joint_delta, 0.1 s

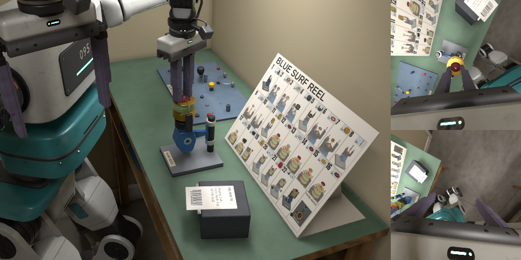R joints 165 61 -111 115 143 -115 99, 243 -278 405, 0 0 -100, -63 -78 0, 128. L joints 100 43 -78 125 108 -101 55, 331 148 213, -1 0 -100, -49 -87 0, 28. Torso joints 318. Base. Camera 552 -786 757, -16 81 -56, 98 20 1

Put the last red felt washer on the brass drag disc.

L500500500500500500500515 B500500500
